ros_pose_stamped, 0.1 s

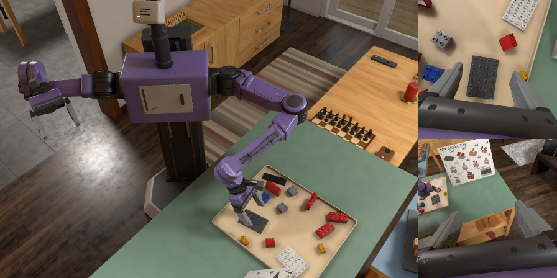R 410 -296 1198, 73 48 -48, 58 -81 7, 94. L 529 319 855, 28 43 -86, 84 -54 0, 84. Camera 1225 213 2033, -67 -4 -74, 0 100 -5
right_pose: {position: {x: 0.4098, y: -0.2961, z: 1.1983}, orientation: {x: -0.815, y: -0.279, z: -0.493, w: 0.123}}
right_gripper: {position: 0.0940}
left_pose: {position: {x: 0.5287, y: 0.3187, z: 0.8548}, orientation: {x: -0.847, y: -0.461, z: -0.234, w: 0.127}}
left_gripper: {position: 0.0840}

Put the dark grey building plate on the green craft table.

right_pose: {position: {x: 0.4099, y: -0.2960, z: 1.1983}, orientation: {x: -0.815, y: -0.279, z: -0.493, w: 0.123}}
left_pose: {position: {x: 0.5276, y: 0.3225, z: 0.8217}, orientation: {x: -0.845, y: -0.465, z: -0.233, w: 0.128}}
